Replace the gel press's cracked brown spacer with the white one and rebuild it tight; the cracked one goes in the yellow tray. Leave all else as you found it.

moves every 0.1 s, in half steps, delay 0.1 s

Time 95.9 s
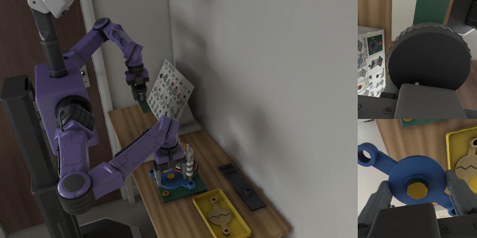C532 R483695471500600500595499533084e424651411 L447670577500600500405500468031e404610649

R520370593498542502500
R526406627500558502500
R531442650500570500500
R534472660500574500500
R534490658500574500500
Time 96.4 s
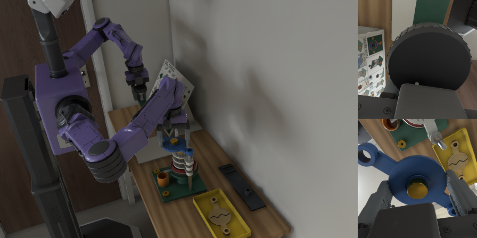C532 R488673493500600499600500496084e445631419 L447670577500600500405500468031e404610649

R528506637502564498500
R523518609502550498500
R512530567504532498500
R506536534
R501530512
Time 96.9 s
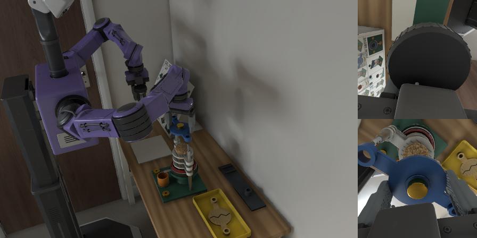C532 R493676518500600499591500459084e463616439 L447670577500600500405500468031e404610649

hold
R500504502500502500500
hold
hold
hold
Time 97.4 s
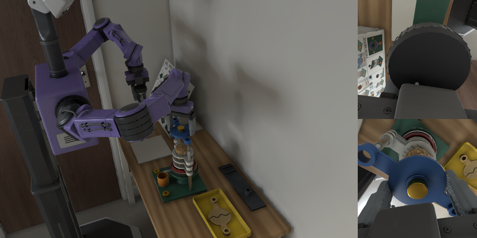C532 R493679518500600500590500457084e464616440 L447670577500600500405500468031e404610649

R498508498
R498518498
R498530498
R500536500
R500536500
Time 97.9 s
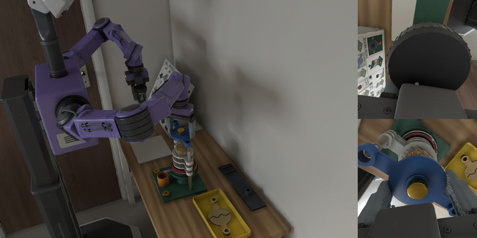C532 R493682518500600500590500457084e464617440 L447670577500600500405500468031e404610649

R500532500
R498524500
R498518500
R498510500
hold
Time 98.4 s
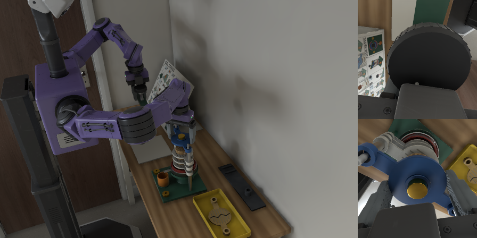C532 R493689518500600500590500457084e465619440 L447670577500600500405500468031e404610649

hold
hold
R498508500
R498518500
R498530500
R500536500e506520500
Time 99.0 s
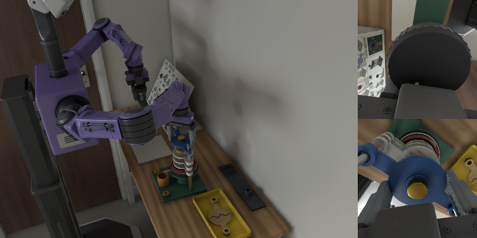C532 R493692518500600500590500457084e466620441 L447670577500600500405500468031e404610649

R500532500
R500524500
hold
hold
R498500500
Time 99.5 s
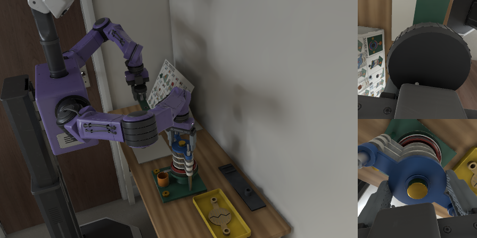C532 R493697518500600500590500457084e467623441 L447670577500600500405500468031e404610649

hold
hold
R498502500500500500510
hold
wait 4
R500482498
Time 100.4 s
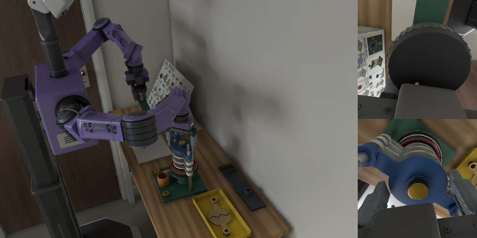C532 R493698518500600500590500457094e467623441 L447670577500600500405500468031e404610649

R500462500
R500428500
R500400500500498500500
R502386494500496500500e481464491 L502498496
R505392486500490500472e481472489 L507498490
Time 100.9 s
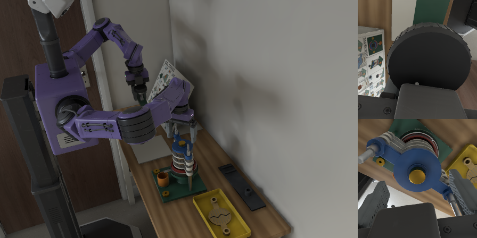C532 R493685518500600500590500457094e465619440 L447670577500600500405500468031e404610649

R514420461500474500500e476494471 L517498479
R526452430500456500500e469516456 L526500468
R540472397500436500500e460538440 L537500456
R548482375498422500500e454550435 L545502447
R548486373498418500500 L548502441
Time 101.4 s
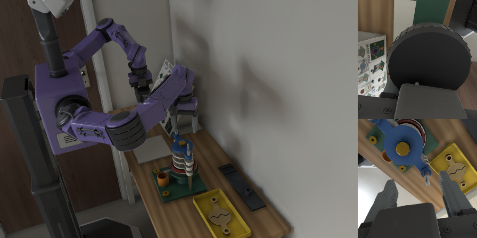C532 R498671506500600501599500484066e459619433 L452671572500600500405500468031e409609645

R543488383498424500500 L550502441e551508445
R533492412498442500500 L550502441
R522494441498462500500 L550502441
R512496469498480500500 L552502441
R505498486 L552502439
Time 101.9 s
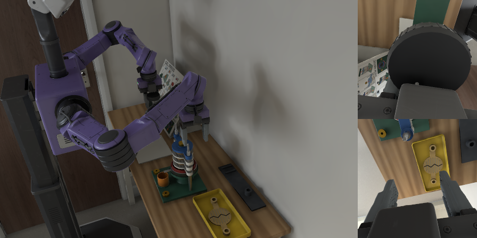C532 R506669486500600500596500529066e451627423 L463672559499600501405500468031e420610632

L552502439e538514436
L550502439e536518436
L550502439
L550502439498502498500
L552502439
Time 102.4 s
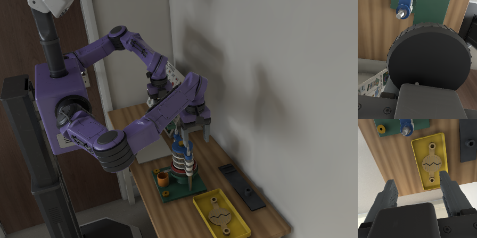C532 R506669484500600500595500531066e451627423 L474673546499600501405500468031e428612618

L552502441
L550502441e519524425
L549502443
L541506451
L534512460
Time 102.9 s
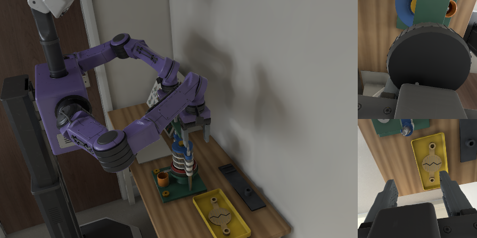C532 R506669484500600500595500531066e451627423 L485674534499600500405500469031e433616601

L520520475
L511524485
L506524496
L502518500
L500510500
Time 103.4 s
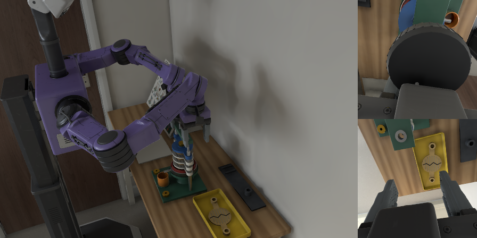C532 R506669484500600500595500531066e451627423 L489679529500600500405500469031e434620593

L500502500
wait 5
L498496500
hold
hold
hold
L498498500
L498502500
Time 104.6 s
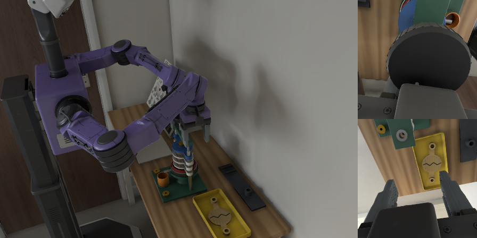C532 R506669484500600500595500531066e451627423 L489680529500600500405500469031e434621593

L500506500
L500508500
L500508500
L498506500
hold
